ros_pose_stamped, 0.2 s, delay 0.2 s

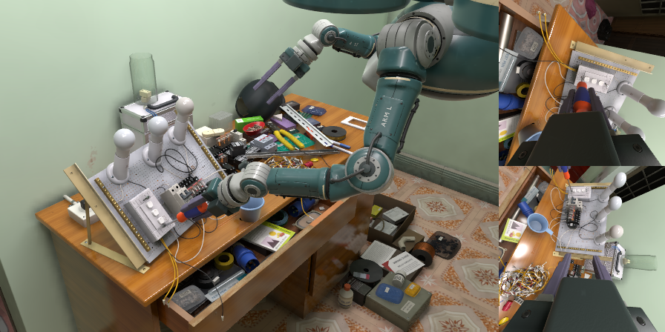R 439 96 431, 43 57 -69, 75 19 63, 42. L 357 457 264, 75 14 -64, 52 47 71, 25. Camera -317 1025 909, 56 -65 -51, -75 -66 0
right_pose: {position: {x: 0.4388, y: 0.0964, z: 0.4310}, orientation: {x: 0.503, y: 0.771, z: 0.390, w: 0.027}}
right_gripper: {position: 0.0424}
left_pose: {position: {x: 0.3569, y: 0.4574, z: 0.2640}, orientation: {x: 0.438, y: 0.794, z: 0.268, w: 0.325}}
left_gripper: {position: 0.0252}

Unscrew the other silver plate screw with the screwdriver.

right_pose: {position: {x: 0.4393, y: 0.0962, z: 0.4311}, orientation: {x: 0.503, y: 0.771, z: 0.390, w: 0.028}}
left_pose: {position: {x: 0.3592, y: 0.4557, z: 0.2631}, orientation: {x: 0.003, y: 0.906, z: 0.090, w: 0.413}}
left_gripper: {position: 0.0000}
